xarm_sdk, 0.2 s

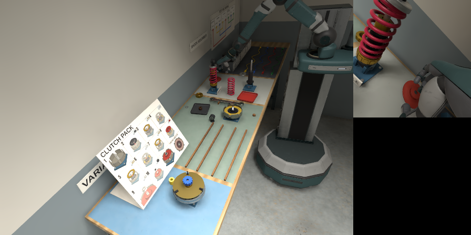R 32 -590 90, 0 1 -100, -8 -100 -1, 33, tips 15 14 110, 16 80 110, 7 44 74. Base. Camera 1515 -279 809, -72 -36 -59, -36 92 -13
arm.set_servo_cartesian([32.2, -590.0, 89.6, -179.3, -0.1, -4.3])
arm.set_gripper_position(296)
arm.move_thumb(15.4, 13.6, 109.5)
arm.move_index(15.6, 80.0, 110.0)
arm.move_middle(6.6, 44.0, 74.0)
base.move(0.0, 0.0, 0.0)

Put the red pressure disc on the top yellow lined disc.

arm.set_servo_cartesian([-2.6, -631.6, 73.5, -179.8, -0.1, -6.8])
arm.set_gripper_position(298)
arm.move_thumb(15.4, 13.3, 109.5)
arm.move_index(15.6, 80.2, 110.0)
arm.move_middle(6.6, 43.9, 73.4)
